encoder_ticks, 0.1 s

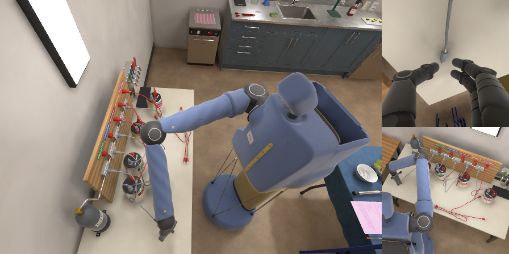R joints 92 -5 -129 88 -51 3 -36, 668 174 66, -1 0 -100, -77 -64 0, 28, tips 0 -26 177, 15 24 178, -15 24 178. Torso joints 814. Base. Camera 657 349 1460, -21 -53 -82, -95 29 6
3091,1993,580,3050,1469,2082,1637,28,0,-26,177,15,24,178,-15,24,178,814,0,0,2048

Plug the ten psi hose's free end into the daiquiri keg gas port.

3069,1960,591,3022,1389,2034,1675,28,0,-26,177,15,24,178,-15,24,178,817,0,0,2048
